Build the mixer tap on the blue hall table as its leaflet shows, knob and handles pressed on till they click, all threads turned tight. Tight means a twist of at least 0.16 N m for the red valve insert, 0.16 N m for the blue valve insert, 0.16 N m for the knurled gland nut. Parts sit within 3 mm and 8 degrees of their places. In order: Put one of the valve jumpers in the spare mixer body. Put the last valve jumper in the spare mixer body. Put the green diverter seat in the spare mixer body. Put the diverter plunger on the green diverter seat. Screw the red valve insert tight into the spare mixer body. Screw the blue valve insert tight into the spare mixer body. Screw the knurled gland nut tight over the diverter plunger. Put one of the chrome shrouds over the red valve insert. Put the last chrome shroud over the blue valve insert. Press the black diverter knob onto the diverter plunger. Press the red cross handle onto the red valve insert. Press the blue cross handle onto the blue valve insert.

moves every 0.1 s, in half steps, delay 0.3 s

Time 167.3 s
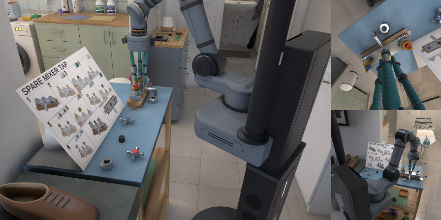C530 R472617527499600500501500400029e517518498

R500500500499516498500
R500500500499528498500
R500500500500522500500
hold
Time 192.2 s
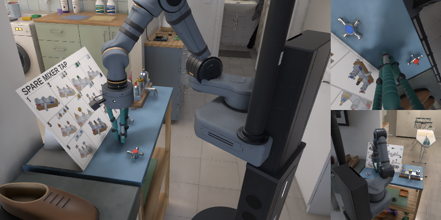C530 R463635438499600500600500492020e502521456

R510458597
R510462598
R510462598
R511462600
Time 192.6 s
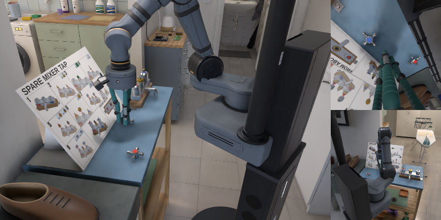C530 R464624452499600499600501492020e510517465

R511462600
R510462598
R510462598
R509464599
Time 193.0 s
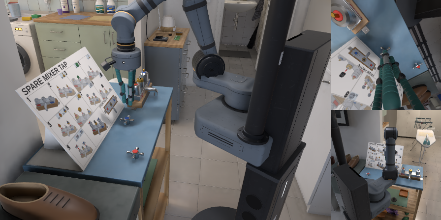C530 R466616474499600499600501492020e518514477

R509468601
R510478603
R511488605
R510496603502500499500
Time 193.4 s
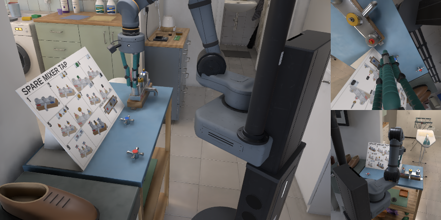C530 R468608495499600499600501492020e523514486

R510502597
R508502574
R505500547
R503498525
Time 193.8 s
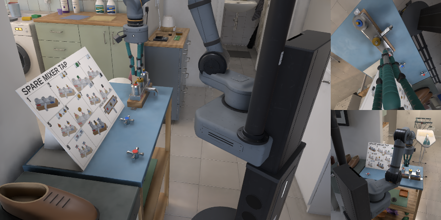C530 R470605517500600499600500492020e524515495

R502498512
hold
R499500503
R500502500
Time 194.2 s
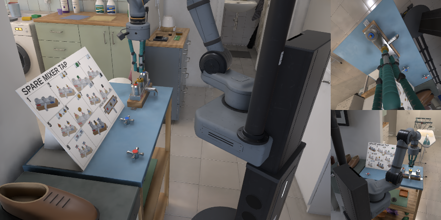C530 R471605526500600500600500492020e523517501

hold
R499502498
hold
hold
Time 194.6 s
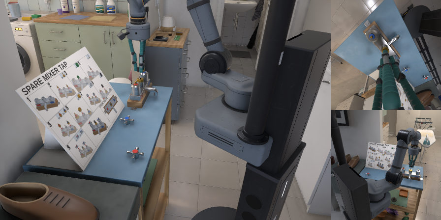C530 R472605527500600500600500492020e523517501

hold
R500512500
R502526499
R502530499
R500524500e499506509
hold
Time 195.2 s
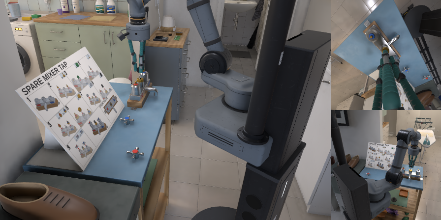C530 R471606527500600500600500492020e522517501

hold
R500500500
hold
hold
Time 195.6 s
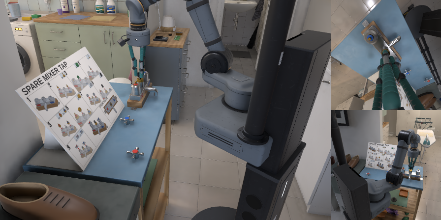C530 R472612527500600500600500492020e522518503

R500506500
R500512500
R500518500
R500520500
